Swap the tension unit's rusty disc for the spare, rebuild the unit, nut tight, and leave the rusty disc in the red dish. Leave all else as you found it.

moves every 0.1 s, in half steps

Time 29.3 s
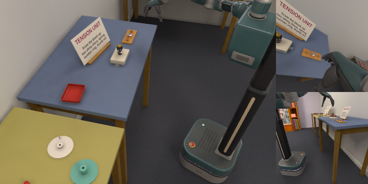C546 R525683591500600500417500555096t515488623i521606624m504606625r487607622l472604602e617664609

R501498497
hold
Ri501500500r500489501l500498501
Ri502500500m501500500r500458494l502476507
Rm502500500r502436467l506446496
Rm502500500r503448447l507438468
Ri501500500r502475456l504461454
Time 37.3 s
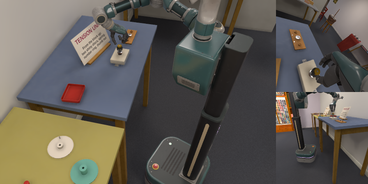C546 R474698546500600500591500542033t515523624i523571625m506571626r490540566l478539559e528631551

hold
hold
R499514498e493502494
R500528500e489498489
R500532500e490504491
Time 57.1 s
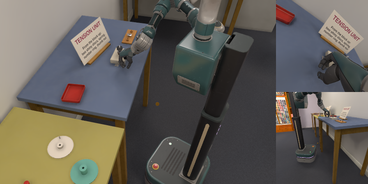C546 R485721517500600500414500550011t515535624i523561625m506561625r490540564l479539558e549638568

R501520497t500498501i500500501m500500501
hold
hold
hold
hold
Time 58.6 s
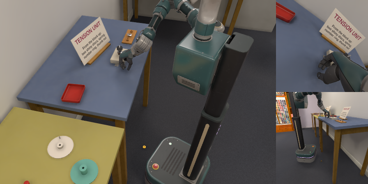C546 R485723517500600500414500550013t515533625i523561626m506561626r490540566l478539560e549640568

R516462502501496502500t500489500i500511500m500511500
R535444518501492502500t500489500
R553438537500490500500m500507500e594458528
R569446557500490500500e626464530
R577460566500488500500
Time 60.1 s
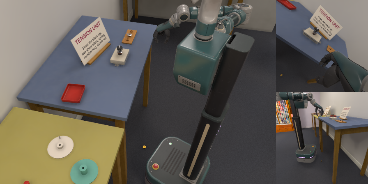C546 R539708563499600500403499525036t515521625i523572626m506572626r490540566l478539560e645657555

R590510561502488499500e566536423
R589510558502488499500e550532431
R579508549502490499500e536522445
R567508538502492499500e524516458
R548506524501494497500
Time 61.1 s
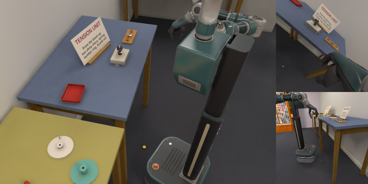C546 R565711579499600500401499515036t515521625i523572626m506572626r490540566l478539560e659665536

hold
hold
R497500499
R496500500
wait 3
R499502498
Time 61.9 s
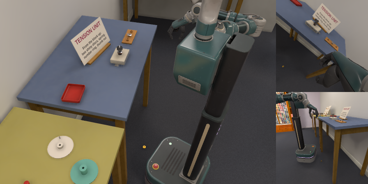C546 R564712579499600500401499515036t515521625i523572626m506572626r490540566l478539560e659665536

R499506498e498508501
R499512498e498516501
R499518498e500522500
R499526498e500528500
R499532498e500534500
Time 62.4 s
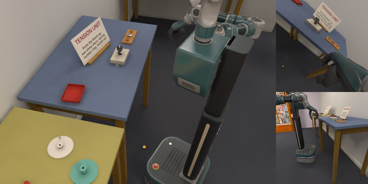C546 R564715579499600500401499515036t515521625i523572626m506572626r490540566l478539560e659669536

R499538498e498542501
R499544498e498546501
R499550498e500548500
R499556498e500548500
R499558498e500548500
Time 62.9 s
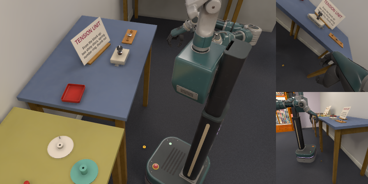C546 R564728580499600500401499515036t515521625i523572626m506572626r490540566l478539560e659680536

R499554498e498548501
R499546498e500546500
R499542498e500548500
R499546498e500548500
R499546498e498550501
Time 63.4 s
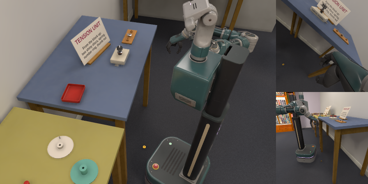C546 R564741579499600500401499515036t515521625i523572626m506572626r490540566l478539560e659692536

R499546498e498550501
R499546498e498548501
R499544498e498546501
R499542498e498544501
R499540498e498544501
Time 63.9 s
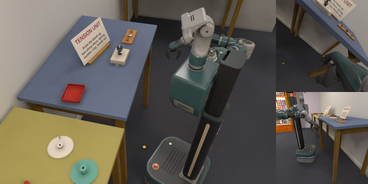C546 R564752580499600500401499515036t515521625i523572626m506572626r490540566l478539560e659705536

R499544498e500544500
R499544498e498546501
R499542498e498544501
R499540498e498542501
R499540498e500542500
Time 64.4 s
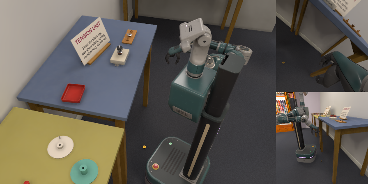C546 R564763579499600500401499515036t515521625i523572626m506572626r490540566l478539560e659716536

R499544498e498544501
R499540498e498544501
R499542498e498542501
R499542498e498542501
R499542498e498540501
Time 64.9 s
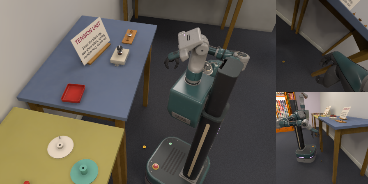C546 R564774579499600500401499515036t515521625i523572626m506572626r490540566l478539560e659727536

R499536498e499538503
R499538498e501542502
R499544498e498548501
R499544498e498548501
R499544498e498546501
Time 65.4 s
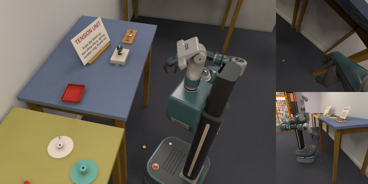C546 R564786579499600500401499515036t515521625i523572626m506572626r490540566l478539560e659738536

R499542498e498546501
R499544498e498544501
R500544500e500542500
R500544500e498542501
R499538498e498540501
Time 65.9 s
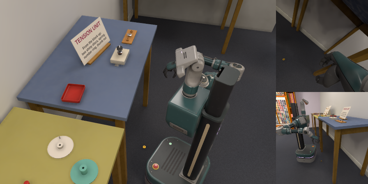C546 R564797579499600500401499515036t515521625i523572626m506572626r490540566l478539560e659749536

R499536498e500540500
R499540498e500542500
R499542498e498544501
R499538498e498542501
R499532498e500542500
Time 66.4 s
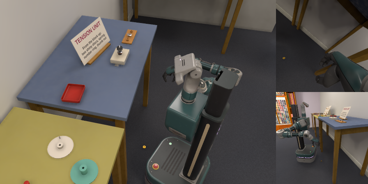C546 R564808579499600500401499515036t515521625i523572626m506572626r490540566l478539560e659759536

R499524498e498538501
R499518498e498528501
R500510500e498514501
hold
hold
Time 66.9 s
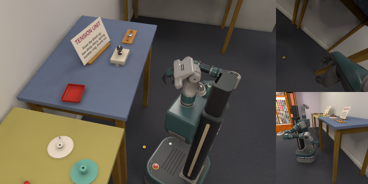C546 R564811579499600500401499515036t515521625i523572626m506572626r490540566l478539560e659765536

hold
hold
R499508498e500506500
R499522498e500522500
R499538498e500538500
R499550498e500544500
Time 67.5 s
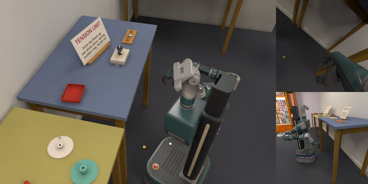C546 R564816579499600500401499515036t515521625i523572626m506572626r490540566l478539560e659769536

R499554498e500544500
R499550498e500544500
R500536500e498546501
R500518500e498536501
hold
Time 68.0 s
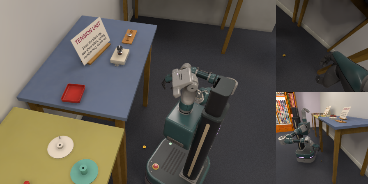C546 R564827580499600500401499515036t515521625i523572626m506572626r490540566l478539560e659780536

R499500498
hold
hold
R490514487499494498500
R478528472499490498500t500499500i500501500m500501500
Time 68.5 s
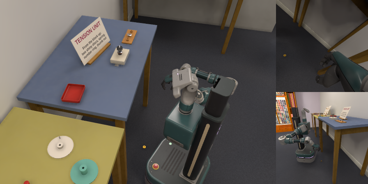C546 R564827579500600500401500513036t515521625i523572626m506572626r490540566l478539560e658780537

R463546454501484497500
R452560444502478499500e480492531
R447570437500474500500e473480545
R447574435500474500500e458456564
R449578434500474500500e439440580
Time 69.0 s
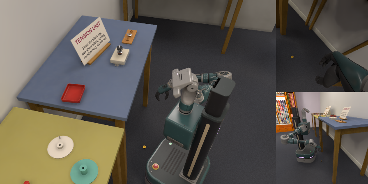C546 R551845563501600500400501492038t515520625i524573626m506573626r490540566l478539560e652774547

R449578434500474500500e420448587
R451580435498474501500e406470584
R450580433499474503500
R452584437501476502500
R453584439500476500500
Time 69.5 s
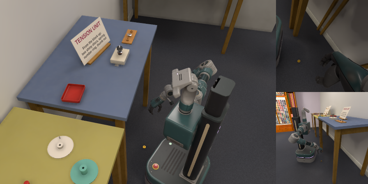C546 R538866547501600500405501469038t515520625i524573626m506573626r490540566l478539560e627768568

R458586441500474500500
R460588442500474500500
R462590442501474502500
R461592444501474502500
R467594448501474502500
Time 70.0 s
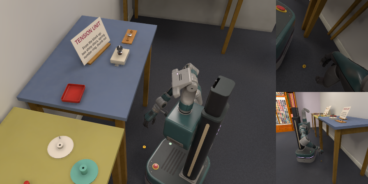C546 R529887534501600500413501450038t515520625i524573626m506573626r490540566l478539560e599781575

R468596452501474502500
R474600456500474500500
R478602459500474500500
R482602464501476502500
R487600466501476502500
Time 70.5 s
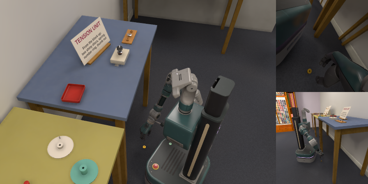C546 R521916522500600499429500430038t515520625i524573626m506573626r490540566l478539560e571796569

R490588474503478501500
R493574481502482499500
R499554487500488500500e464540463
R499534492500492500500e486530475
R501518497e497516488
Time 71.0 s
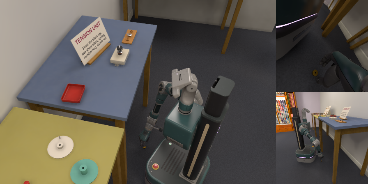C546 R520931518501600500438500421038t515520625i524573626m506573626r490540566l478539560e556807559

hold
R502500499
hold
R500502500
R498514501
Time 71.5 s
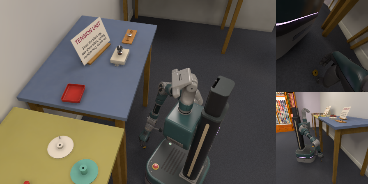C546 R520932518501600500438500421038t515520625i524573626m506573626r490540566l478539560e556808558

R498530501501500502500e501528480
R496540501e504538473
R496542500e503540469
R496536500e500534472
R498526501e503526480
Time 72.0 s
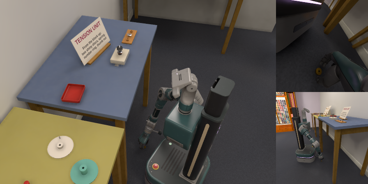C546 R519942518500600500438500421038t515520625i524573626m506573626r490540566l478539560e556816551

R501520502e504520483
R502516499e503518486
R499510498e503512490
hold
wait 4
R501498502
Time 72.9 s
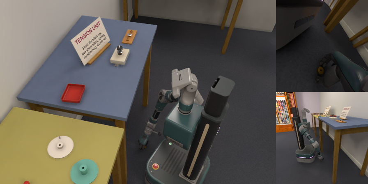C546 R519945518500600500438500421038t515520625i524573626m506573626r490540566l478539560e557820549

hold
hold
hold
R500502500t500503500i500498500m500498500
R500504500t501510498i500495499m500495498r500500498l501500499
Rt500503499i500498499m500498499r500500499l501500500
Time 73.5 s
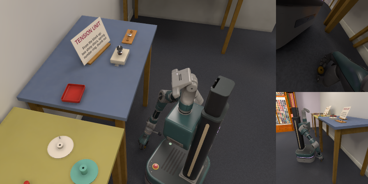C546 R520945518500600500438500421029t516526624i524570625m506570625r490540565l479539559e557820549

Rt500509498i500495499m500495499r500500498l500500498
Rt499497501i500501501m500500501r500500501l500500501
hold
Rt500498501i500500501m500499500l500500501
Rt500504500i500494500m500495500
hold
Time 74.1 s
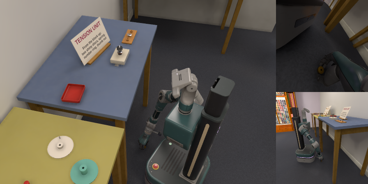C546 R520945518500600500438500421024t515527624i524566626m506566625r490540566l478539560e557820548

Rt500504500i500493499m500496500
Rt500501500m500495500
Rt500503499i500498499m500499499
Rt501509498i499496499m500497499r500500498l501500498
Rt502516495i499494498m499496497r500500497
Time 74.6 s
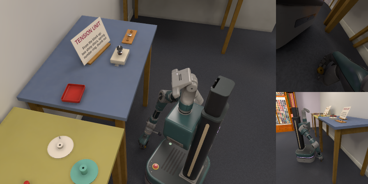C546 R520945518500600500438500421019t515529624i524563625m507564625r490540565l479539559e557820548

Ri499493498m499494498l501501497
R499490498t501515496i499492498m500493498r500500497e507496508
R499480498t501513496i499491497r500500497l501500497e511488517
R498474501t501511497i499492498m500494498l500500498e511482522
R500476500t501509498i499493498m500496498r500500497l500500498e507484519
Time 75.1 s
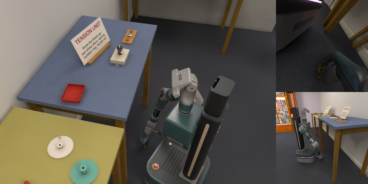C546 R519941518500600500438500421018t515530624i524563625m506563625r490540561l479540555e559818551

R500484500l500500498e504490511
Rr500501497l500501498e501496504
Ri499494499l500501498
hold
R500496500r500501498l500501498
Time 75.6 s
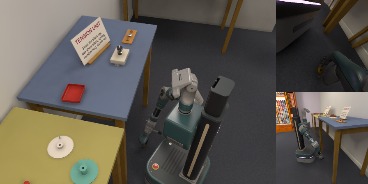C546 R519940518500600500438500421019t515530624i524563626m507563625r490541558l478541552e559817553

R501480504500504500500
R501460508500510500500
R500434517500518500500r500502499
R502416523500524500500
R505402530500526500500
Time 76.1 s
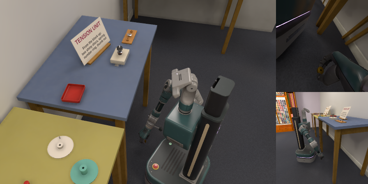C546 R520925522500600500428500431019t515530624i524563626m507563625r490543556l478542551e567808562

R508396531499528498500
R511396532499528498500t501512497i499494498
R515398533500528500500t502514496i499493497m499495498
R518398536500528500500t502515495i498492497m499494498
R520398540500528500500r499500500
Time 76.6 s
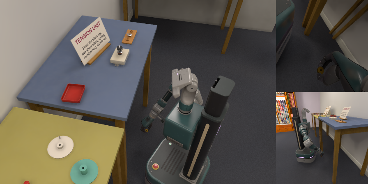C546 R523901530500600500414500449018t515530624i524563625m506563625r490543556l478542551e588792573

R520400540500528500500t502514496
R522404541500528500500
R526404544500528500500
R528406545499528498500
R531406546499528498500
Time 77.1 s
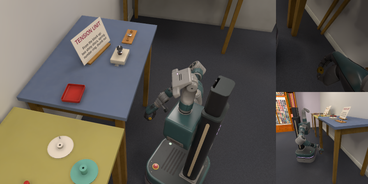C546 R530874543500600500403500474018t515530624i523563625m506563625r490543556l478542551e610775574

R531408546500528500500
R533408547500528500500
R535410546500528500500
R536410548500528500500
R539414551502528499500
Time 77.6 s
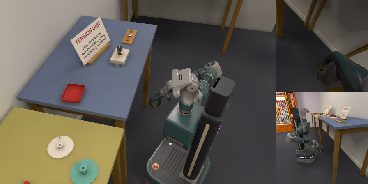C546 R539850555500600500400500500018t515530624i523563625m506563625r490543556l478542551e635767563

R539416551501526497500
R539420549499526498500
R534430543500522500500t500514496
R529444536500518500500
R520460524500514500500
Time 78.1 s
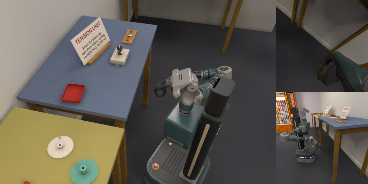C546 R548833567500600500402500519018t514530624i523563625m506563625r490543556l478542551e650766550

R513474516500510500500
R506486509t501512497i499493498m500496499
Rt501509498m500497499
hold
Ri500494498
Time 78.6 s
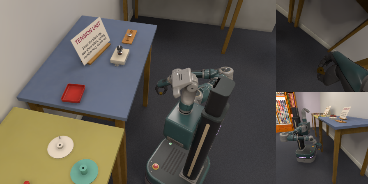C546 R549830568500600499403500522018t514530624i523563625m506563625r490543556l478542551e652766548

hold
hold
R499500498
R499500496
hold
hold
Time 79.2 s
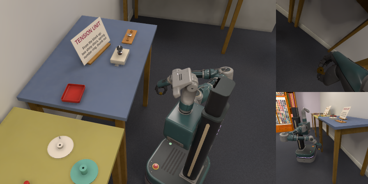C546 R549830568500600499403500522018t514530624i524563625m506563625r490543556l478542551e652766548

hold
R500498500
R500494500
R500486500t502510497e500488500
R499478498e498476501
R499472498e500470500
R499466498e501468497
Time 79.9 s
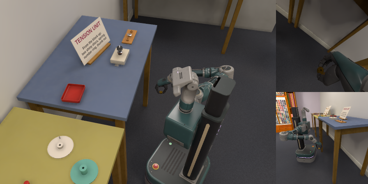C546 R549826568500600499403500522018t515530624i524563625m506563625r490543556l478542551e652762548

R499460498e500462500
R499454498e501458497
R499450498e501456497
R499446498e501454497
R499448498e500452500
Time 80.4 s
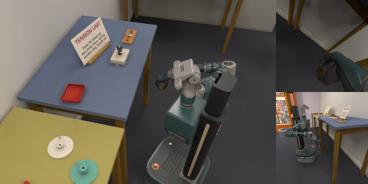C546 R549816568500600499403500522018t515530624i524563625m506563625r490543556l478542551e652751548

R500454500e501456497
R500456500e500458500
R500460500e501460497
R499458498e500458500
R499454498e500454500
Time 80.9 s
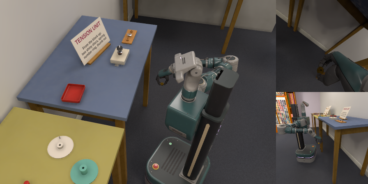C546 R549803568500600499403500522018t515530624i524563625m506563625r490543556l478542551e652740548

R499456498e500456500
R501462497e501460497
R499458498e500460500
R499460498e501460497
R499458498e500460500
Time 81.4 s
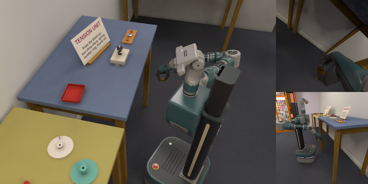C546 R549792568500600499403500522018t515530624i524563625m506563625r490543556l478542551e652730548

R499460498e501460497
R499458498e500458500
R499456498e500456500
R499460498t502510498i498494499m501496498e500460500
R499464498e501466497
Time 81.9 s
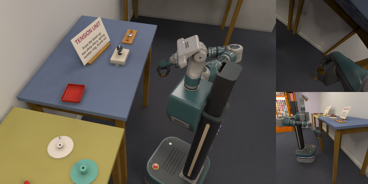C546 R549782568500600499403500522018t515530624i524563625m506563625r490543556l478542551e652719548

R499458498e502462499
R500462500e501460497
R501460497e501458497
R499454498e500456500
R499456498e501458497
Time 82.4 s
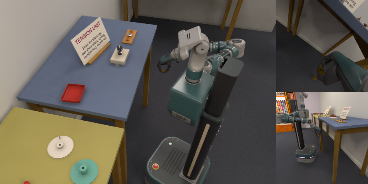C546 R549772568500600499403500522019t515530624i523563626m507563625r490543556l478542551e652708548

R499458498e500460500
R499460498e501460497
R499458496e500458500
R499454498e500456500
R499460498e501460497
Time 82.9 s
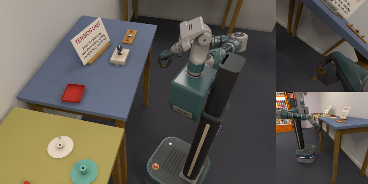C546 R549762568500600499403500522019t515530624i523563626m507563625r490543556l478542551e652698548

R499458498e502460499
R499460498e501458497
R501460497e500456500
R499460498e501460497
R499458498e500460500
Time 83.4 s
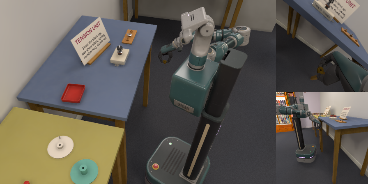C546 R549750568500600499403500522019t515530624i523563626m507563625r490543556l478542551e652687548

R499458498e499464498
R499460498e500462500
R499462498e501462497
R499460498e500458500
R499456498e501456497
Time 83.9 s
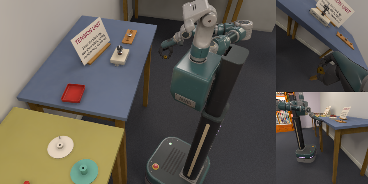C546 R549740568500600499403500522019t515530624i523563626m507563625r490543556l478542551e652677548

R499458496e500456500
R499462496e500456500
R499470498t500510497m499497499e498458501
R499476498e500472500
R499484498e500482500
